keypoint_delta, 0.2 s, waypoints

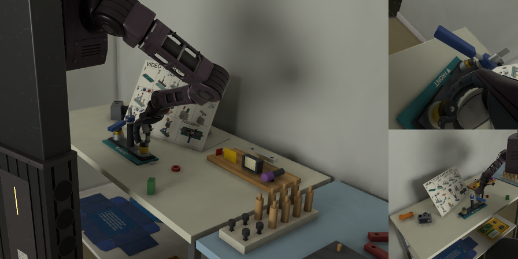R -164 570 1424, 0 100 -1, -67 1 74, 32, tips 13 17 105, 20 61 106, 6 62 105, -8 34 54, -18 34 48. Base. Camera 636, 1 34 94, 100 -3 0

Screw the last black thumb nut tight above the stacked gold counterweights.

R502500501519500534485501467t500500500i500500500m500501501r500500500l500499503 B500499500
